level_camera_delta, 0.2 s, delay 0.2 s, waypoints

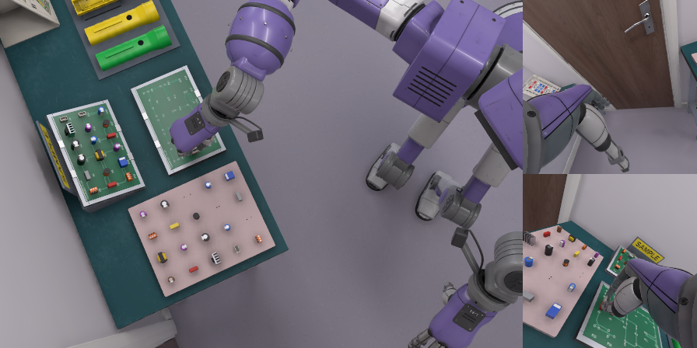R -117 1196 305, -3 100 -2, -91 -4 -41, 2, tips 15 35 124, 16 61 125, 7 44 64, -10 42 58. L 311 1028 -33, 0 100 0, 53 0 85, 96, tips 15 12 123, 21 -106 124, 4 -106 125, -13 -107 122. Base. Camera 2048, 2 98 21, 100 -2 0

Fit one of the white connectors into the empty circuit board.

R420500595500499501498t500507498i501494498m500500500r500499501 L500500500500500500500 B500500500
